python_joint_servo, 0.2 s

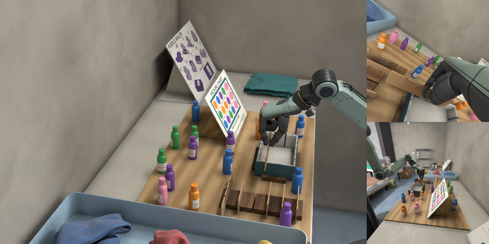R joints 14 3 124 -20 -89 26, 540 -178 147, 7 -6 -100, 68 -73 9, 0, tips 20 48 148, 22 64 150, 8 53 77, -13 51 68. Torso joints 660. Base. Camera 1314 937 908, -35 -82 -46, -92 39 0
arm.servo_j([0.252, 0.056, 2.157, -0.357, -1.557, 0.451])
arm.gripper.move(0.000)
arm.move_thumb(0.020, 0.048, 0.148)
arm.move_index(0.022, 0.064, 0.150)
arm.move_middle(0.008, 0.053, 0.077)
arm.move_ring(-0.013, 0.051, 0.068)
torso.move(0.660)
base.move(0.000, 0.000, 0.000)

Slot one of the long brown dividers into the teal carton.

arm.servo_j([0.375, 0.008, 2.207, -0.287, -1.530, 0.355])
arm.move_thumb(0.021, 0.059, 0.144)
arm.move_index(0.024, 0.054, 0.146)
arm.move_middle(0.008, 0.053, 0.076)
